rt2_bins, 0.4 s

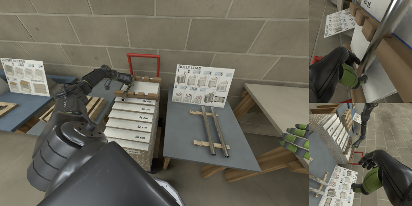R 384 -163 385, 64 45 -63, -45 88 17, 57, tips 15 11 124, 21 83 125, 3 82 126, -12 82 122, -28 84 110. L 498 639 136, 51 29 -81, -50 86 -1, 16, tips 15 -25 124, 15 -68 125, 7 -45 63, -10 -43 56, -22 -41 51. Base. Head 39 46. Camera 84 52 634, 54 44 -72, 63 -78 0

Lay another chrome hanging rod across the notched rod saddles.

0 128 128 128 128 128 128 104 128 128 128 128 128 128 128 128 128 128 128 128 128 128 128 128 128 128 128 128 128 174 128 130 128 128 126 128 128 129 134 128 129 133 128 130 134 128 128 128 128 128
